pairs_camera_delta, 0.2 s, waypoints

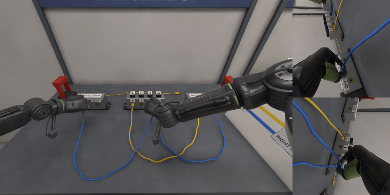R 56 65 641, 41 12 91, -85 -30 42, 2, tips 15 35 124, 16 60 125, 7 45 63, -10 43 56, -22 42 51. L -330 51 665, -25 8 96, -95 18 -26, 4, tips 17 -33 124, 16 -59 126, 7 -45 63, -10 -43 56, -22 -42 50. Base. Head 0 37. Camera 532, 0 -79 -61

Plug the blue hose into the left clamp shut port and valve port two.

R: position x=-25 y=-12 z=+10 rotation rx=+0.4 ry=-7.8 rz=-5.4 grip=-2 thumb thumb_x=+2 thumb_y=+23 thumb_z=-10 index index_x=+4 index_y=-23 index_z=-10 middle middle_x=+0 middle_y=+0 middle_z=+0 ring ring_x=+0 ring_y=+0 ring_z=+0 little little_x=+1 little_y=-2 little_z=+2 | L: position x=+13 y=-7 z=+2 rotation rx=+0.5 ry=+4.2 rz=+3.2 grip=-4 thumb thumb_x=+1 thumb_y=-13 thumb_z=-4 index index_x=+2 index_y=+11 index_z=-3 middle middle_x=+0 middle_y=+1 middle_z=+1 ring ring_x=+0 ring_y=+1 ring_z=+0 little little_x=+1 little_y=+1 little_z=+1 | base forward=+0 left=+0 turn_left=+0.0 | head pan=-0.8 tilt=+0.3
